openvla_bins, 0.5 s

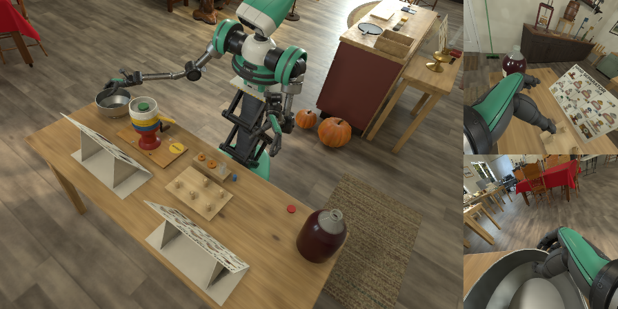R -762 -377 1731, -66 75 4, -66 -60 45, 32, tips 15 23 124, 21 70 125, 4 70 125, -12 70 122, -28 72 109. L 123 -40 1183, -65 76 4, -67 -59 44, 96, tips 15 12 123, 21 -106 124, 4 -106 125, -13 -107 122, -28 -104 102. Base. Camera 1182, 9 -66 -74

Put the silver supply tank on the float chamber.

128 128 128 128 128 128 45 128 133 128 128 122 128 128 121 128 128 119 128 128 120 128 128 128 128 128 128 128 255 128 128 128 128 128 128 128 128 128 128 128 128 128 128 128 128 128 128
